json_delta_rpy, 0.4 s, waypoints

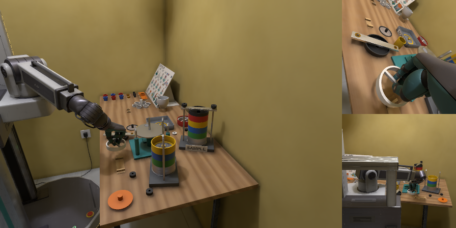R 369 -374 853, 0 0 -100, 89 47 0, 2, tips 16 40 121, 24 59 122, 6 55 122, -8 28 67, -17 30 58. Base. Camera 204 -1240 1376, 43 80 -40, 88 -47 0

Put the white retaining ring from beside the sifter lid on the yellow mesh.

{"arm": {"position": {"x": 1.4, "y": -69.3, "z": 58.7}, "rotation": {"roll": -0.1, "pitch": 0.2, "yaw": -14.9}, "grip": 0.00, "thumb": {"thumb_x": 1.0, "thumb_y": 12.8, "thumb_z": -5.2}, "index": {"index_x": -0.9, "index_y": -5.3, "index_z": -1.5}, "middle": {"middle_x": -0.8, "middle_y": -7.1, "middle_z": -3.1}, "ring": {"ring_x": 0.0, "ring_y": 0.3, "ring_z": -4.2}, "little": {"little_x": 0.4, "little_y": 0.6, "little_z": -0.9}}}
